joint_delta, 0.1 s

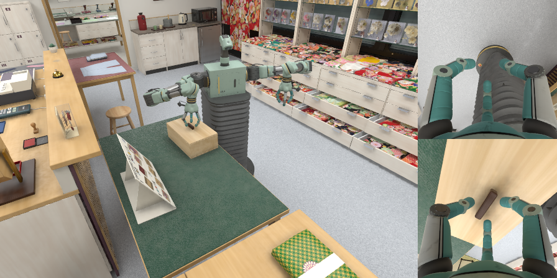R joints 77 69 -61 140 -137 140 87, 318 -325 147, 2 -9 -100, -33 94 -9, 53, tips 0 -35 147, 30 17 147, -30 17 147. L joints 108 72 -86 132 -117 127 -10, 329 331 200, 0 1 -100, 89 -46 0, 50, tips 0 33 146, 28 -17 147, -29 -16 146. Torso joints 306. Base. Camera 1774 -549 972, -82 19 -55, 25 97 -4

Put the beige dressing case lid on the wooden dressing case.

R611476491498555567498545t500474500i523514500m477513500 L512499492498505501498501t500501500i500500500m499500500 T497 B500500500
